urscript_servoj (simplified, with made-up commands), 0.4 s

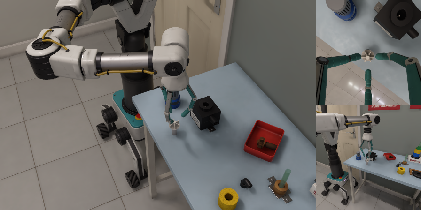R joints 101 41 -88 97 -87 94 -129, 544 -122 101, 1 1 -100, 100 8 1, 40, tips 0 -26 199, 23 13 200, -23 13 200. Torso joints 255. Camera 1184 -535 976, -60 32 -74, 50 86 -3
servoj([1.7629, 0.7201, -1.5309, 1.6890, -1.5180, 1.6405, -2.2468])
rq_move(197)
set_thumb([0.000, -0.026, 0.199])
set_index([0.023, 0.013, 0.200])
set_middle([-0.023, 0.013, 0.200])
set_torso([0.255])

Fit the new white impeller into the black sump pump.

servoj([1.7519, 0.7180, -1.5394, 1.6889, -1.5292, 1.6366, -2.2456])
rq_move(198)
set_index([0.022, 0.013, 0.200])
set_middle([-0.022, 0.013, 0.200])
